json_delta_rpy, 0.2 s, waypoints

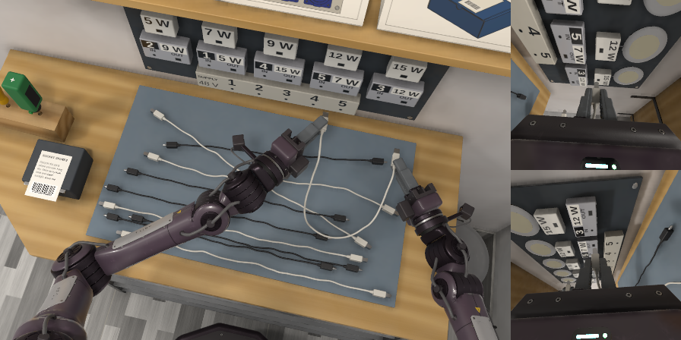R 610 -290 172, 83 56 -3, -2 -3 -100, 13. L 620 -103 270, 83 -56 -3, 1 -4 100, 13. Base. Camera 149 -69 1202, 35 7 -93, 21 -98 0

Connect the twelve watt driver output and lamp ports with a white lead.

{"right": {"position": {"x": 32.1, "y": -1.8, "z": 3.4}, "rotation": {"roll": 1.4, "pitch": -0.9, "yaw": 0.5}, "grip": 0.00}, "left": {"position": {"x": 31.4, "y": -12.1, "z": 4.6}, "rotation": {"roll": -1.8, "pitch": -0.9, "yaw": -1.0}, "grip": 0.00}, "base": {"forward": 0.0, "left": 0.1, "turn_left": 0.0}}
